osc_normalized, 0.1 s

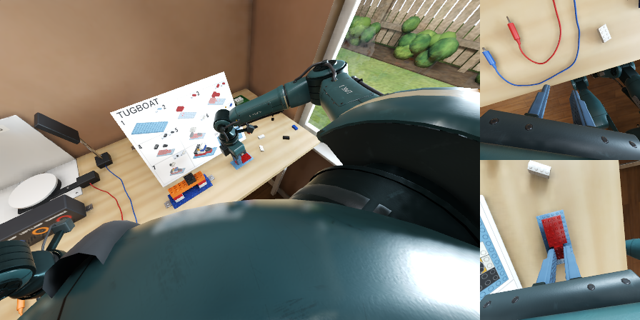R 415 -281 803, -14 -15 -98, -99 2 14, 15. L 298 218 869, -1 -1 -100, -52 -85 1, 38. Base. Head -37 54. Camera 88 -45 1349, 47 -36 -80, -61 -79 0

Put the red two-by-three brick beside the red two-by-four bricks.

[-0.002, -0.006, 0.000, 0.003, -0.006, 0.003, 1.00, 0.000, 0.000, 0.000, 0.000, 0.000, 0.000, 0.31, 0.000, 0.000, 0.000, 0.000, 0.000]
